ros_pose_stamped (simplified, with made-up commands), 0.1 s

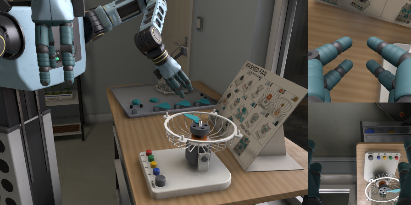R 342 -292 370, 0 0 -100, -57 82 0, 112, tips 19 -66 131, 19 66 131, -19 66 131, -19 -66 131. L 465 187 203, 47 35 -81, 64 -77 3, 18, tips 18 17 131, 19 -17 131, -19 -18 131, -19 18 131. Base. Camera 673 -687 483, -32 88 -34, 94 34 1
right_pose: {position: {x: 0.3423, y: -0.2918, z: 0.3704}, orientation: {x: 0.299, y: -0.954, z: -0.002, w: 0.001}}
right_gripper: {position: 0.1117}
right_thumb: {thumb_x: 0.0186, thumb_y: -0.0659, thumb_z: 0.1311}
right_index: {index_x: 0.0186, index_y: 0.0657, index_z: 0.1312}
right_middle: {middle_x: -0.0186, middle_y: 0.0657, middle_z: 0.1312}
right_ring: {ring_x: -0.0186, ring_y: -0.0657, ring_z: 0.1312}
left_pose: {position: {x: 0.4651, y: 0.1868, z: 0.2028}, orientation: {x: -0.893, y: -0.327, z: -0.295, w: 0.089}}
left_gripper: {position: 0.0181}
left_thumb: {thumb_x: 0.0185, thumb_y: 0.0171, thumb_z: 0.1312}
left_index: {index_x: 0.0186, index_y: -0.0172, index_z: 0.1306}
left_middle: {middle_x: -0.0186, middle_y: -0.0178, middle_z: 0.1311}
left_ring: {ring_x: -0.0186, ring_y: 0.0178, ring_z: 0.1308}
base: {forward: 0.0000, left: 0.0000, turn_left: 0.000}

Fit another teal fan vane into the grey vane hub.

right_pose: {position: {x: 0.3424, y: -0.2914, z: 0.3705}, orientation: {x: 0.299, y: -0.954, z: -0.001, w: 0.001}}
left_pose: {position: {x: 0.4281, y: 0.2379, z: 0.1931}, orientation: {x: -0.761, y: -0.566, z: -0.260, w: 0.183}}
left_gripper: {position: 0.0182}
left_index: {index_x: 0.0186, index_y: -0.0171, index_z: 0.1307}
left_middle: {middle_x: -0.0186, middle_y: -0.0178, middle_z: 0.1312}
